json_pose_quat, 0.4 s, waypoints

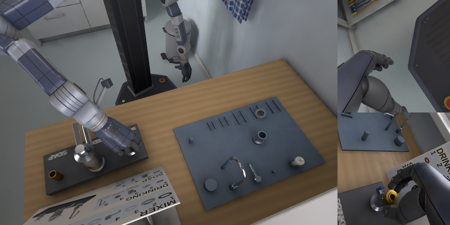R 544 -344 907, 0 -1 -100, 88 48 -1, 33, tips 15 22 125, 24 71 126, 6 71 125, -10 41 66, -21 39 60. L 82 239 436, -49 0 -87, -87 0 49, 96, tips 15 12 123, 21 -106 124, 4 -106 125, -13 -107 122, -28 -104 102. Base. Camera 812 -362 1505, -41 28 -86, 57 82 0
{"right": {"position": [0.544, -0.344, 0.907], "rotation": [0.001, 0.508, 0.861, -0.004], "gripper": 0.033, "thumb": [0.015, 0.022, 0.125], "index": [0.024, 0.071, 0.126], "middle": [0.006, 0.071, 0.125], "ring": [-0.010, 0.041, 0.066], "little": [-0.021, 0.039, 0.060]}, "left": {"position": [0.082, 0.239, 0.436], "rotation": [0.178, 0.684, -0.684, -0.179], "gripper": 0.096, "thumb": [0.015, 0.012, 0.123], "index": [0.021, -0.106, 0.124], "middle": [0.004, -0.106, 0.125], "ring": [-0.013, -0.107, 0.122], "little": [-0.028, -0.104, 0.102]}, "base": [0.000, 0.000, 0.000]}

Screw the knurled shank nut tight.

{"right": {"position": [0.545, -0.344, 0.907], "rotation": [0.000, 0.181, 0.984, 0.000], "gripper": 0.034, "middle": [0.006, 0.070, 0.125], "little": [-0.021, 0.039, 0.059]}}
